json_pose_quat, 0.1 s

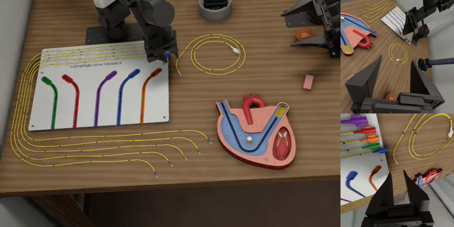R 212 -134 54, 33 30 -89, -17 95 26, 31. L 239 167 158, 1 -90 -45, -89 -21 40, 75. Camera 940 -49 966, -51 -8 -85, 1 99 -11
{"right": {"position": [0.212, -0.134, 0.054], "rotation": [0.180, -0.061, 0.971, 0.143], "gripper": 0.031}, "left": {"position": [0.239, 0.167, 0.158], "rotation": [0.447, 0.726, -0.442, 0.278], "gripper": 0.075}}

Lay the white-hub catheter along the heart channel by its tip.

{"right": {"position": [0.212, -0.132, 0.042], "rotation": [0.198, -0.112, 0.969, 0.099]}, "left": {"position": [0.240, 0.167, 0.158]}}
